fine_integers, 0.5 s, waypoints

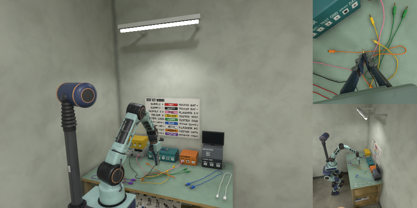R 581 -40 822, 19 -6 -98, -28 -96 1, 10. Base. Camera -755 -580 1510, 92 37 -15, 37 -93 -3
58061,-4003,82210,30625,-4290,3103,994,0,0,0

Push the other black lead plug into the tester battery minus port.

69343,5706,81479,31206,-167,3294,15,2,1,0
